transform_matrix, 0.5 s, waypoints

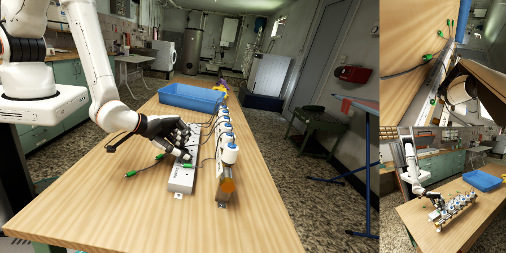R 654 -180 59, 80 -27 -53, 31 95 -3, 0, tips 20 58 176, 24 72 178, 9 62 102, -14 57 91, -30 55 82. Base. Camera 577 -721 421, 12 90 -42, 99 -7 12
matrix: -0.516 0.305 0.800 0.654 0.141 0.952 -0.272 -0.180 -0.845 -0.027 -0.534 0.059; gripper: 0.000; thumb: 0.020 0.058 0.176; index: 0.024 0.072 0.178; middle: 0.009 0.062 0.102; ring: -0.014 0.057 0.091; little: -0.030 0.055 0.082
base: 0.000 0.000 0.000

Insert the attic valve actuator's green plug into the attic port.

matrix: -0.628 0.202 0.751 0.653 0.107 0.979 -0.174 -0.192 -0.771 -0.029 -0.636 0.080; gripper: 0.018; thumb: 0.021 0.038 0.176; index: 0.022 0.095 0.179; middle: 0.009 0.061 0.104; ring: -0.014 0.057 0.093; little: -0.030 0.055 0.084
